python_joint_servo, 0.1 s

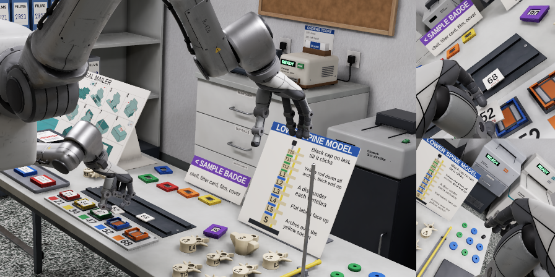R joints 4 139 -22 138 71 -19 68, 487 -427 401, 0 0 -100, 100 0 0, 104, tips 9 -10 133, 25 112 135, 7 113 135, -11 113 131. L joints 20 35 -62 126 2 -93 75, 463 123 51, -8 1 -100, -100 -5 8, 14, tips 16 -30 123, 18 -71 124, 7 -49 68, -11 -46 60. Torso joints 813. Base. Camera -470 -1332 782, 62 73 -29, 77 -64 5
right.servo_j([0.077, 2.421, -0.392, 2.404, 1.233, -0.339, 1.189])
right.gripper.move(0.104)
right.move_thumb(0.009, -0.010, 0.133)
right.move_index(0.025, 0.112, 0.135)
right.move_middle(0.007, 0.113, 0.135)
right.move_ring(-0.011, 0.113, 0.131)
left.servo_j([0.347, 0.618, -1.084, 2.201, 0.033, -1.615, 1.307])
left.gripper.move(0.014)
left.move_thumb(0.016, -0.030, 0.123)
left.move_index(0.018, -0.071, 0.124)
left.move_middle(0.007, -0.049, 0.068)
left.move_ring(-0.011, -0.046, 0.060)
torso.move(0.813)
base.move(0.000, 0.000, 0.000)

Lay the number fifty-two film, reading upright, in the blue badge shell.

right.servo_j([0.078, 2.424, -0.392, 2.404, 1.237, -0.337, 1.188])
left.servo_j([0.347, 0.581, -1.110, 2.179, 0.008, -1.625, 1.319])
left.gripper.move(0.000)
left.move_thumb(0.017, -0.038, 0.120)
left.move_index(0.019, -0.063, 0.121)
left.move_middle(0.007, -0.048, 0.068)
